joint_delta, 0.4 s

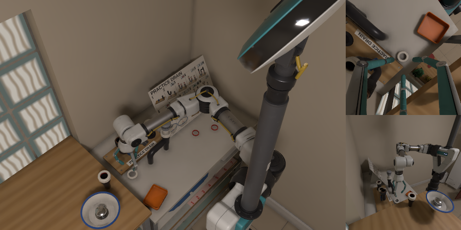R joints 95 20 -98 97 90 -83 -27, 592 18 127, 1 0 -100, -25 97 0, 61, tips 0 -37 199, 32 19 199, -32 19 200. Torso joints 312. Base. Camera -142 495 1522, 44 -46 -77, -72 -69 0

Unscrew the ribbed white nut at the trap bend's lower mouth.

R557513544459565434623501t500499500i500500500m500500500 B500500500
